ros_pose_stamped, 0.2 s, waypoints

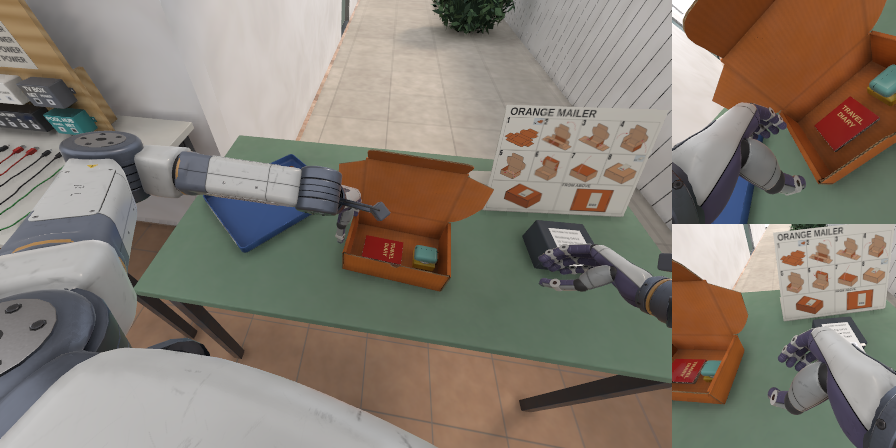R 530 -241 943, 4 64 -77, 100 -6 0, 39, tips 15 20 124, 21 74 125, 4 74 125, -12 75 122, -27 77 109. L 507 172 909, 1 -1 -100, -100 -3 -1, 74, tips 16 -3 125, 21 -92 126, 4 -93 125, -12 -93 122, -28 -93 108. Base. Head 24 51. Camera 120 31 1409, 58 25 -77, 40 -92 0
right_pose: {position: {x: 0.5298, y: -0.2413, z: 0.9426}, orientation: {x: -0.685, y: -0.643, z: -0.249, w: 0.235}}
right_gripper: {position: 0.0392}
right_thumb: {thumb_x: 0.0150, thumb_y: 0.0197, thumb_z: 0.1239}
right_index: {index_x: 0.0209, index_y: 0.0738, index_z: 0.1254}
right_middle: {middle_x: 0.0045, middle_y: 0.0741, middle_z: 0.1252}
right_ring: {ring_x: -0.0123, ring_y: 0.0751, ring_z: 0.1219}
right_little: {little_x: -0.0274, little_y: 0.0770, little_z: 0.1089}
left_pose: {position: {x: 0.5073, y: 0.1716, z: 0.9087}, orientation: {x: 0.718, y: -0.696, z: 0.004, w: 0.000}}
left_gripper: {position: 0.0739}
left_thumb: {thumb_x: 0.0156, thumb_y: -0.0032, thumb_z: 0.1246}
left_index: {index_x: 0.0210, index_y: -0.0918, index_z: 0.1255}
left_middle: {middle_x: 0.0042, middle_y: -0.0926, middle_z: 0.1254}
left_ring: {ring_x: -0.0125, ring_y: -0.0930, ring_z: 0.1219}
left_little: {little_x: -0.0275, little_y: -0.0934, little_z: 0.1076}
base: {forward: 0.0000, left: 0.0000, turn_left: 0.000}
head: {pan: 0.413, tilt: 0.882}

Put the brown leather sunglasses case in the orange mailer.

right_pose: {position: {x: 0.5301, y: -0.2421, z: 0.9425}, orientation: {x: -0.685, y: -0.643, z: -0.248, w: 0.235}}
right_gripper: {position: 0.0393}
right_thumb: {thumb_x: 0.0152, thumb_y: 0.0199, thumb_z: 0.1241}
right_index: {index_x: 0.0209, index_y: 0.0737, index_z: 0.1256}
right_middle: {middle_x: 0.0044, middle_y: 0.0740, middle_z: 0.1248}
right_ring: {ring_x: -0.0124, ring_y: 0.0766, ring_z: 0.1219}
right_little: {little_x: -0.0275, little_y: 0.0775, little_z: 0.1089}
left_pose: {position: {x: 0.4948, y: 0.2252, z: 0.9107}, orientation: {x: 0.693, y: -0.721, z: 0.000, w: -0.001}}
left_gripper: {position: 0.0694}
left_thumb: {thumb_x: 0.0156, thumb_y: -0.0072, thumb_z: 0.1246}
left_index: {index_x: 0.0210, index_y: -0.0888, index_z: 0.1255}
left_middle: {middle_x: 0.0042, middle_y: -0.0906, middle_z: 0.1254}
left_ring: {ring_x: -0.0125, ring_y: -0.0915, ring_z: 0.1219}
left_little: {little_x: -0.0277, little_y: -0.0942, little_z: 0.1079}
base: {forward: 0.0001, left: -0.0003, turn_left: 0.000}
head: {pan: 0.400, tilt: 0.884}
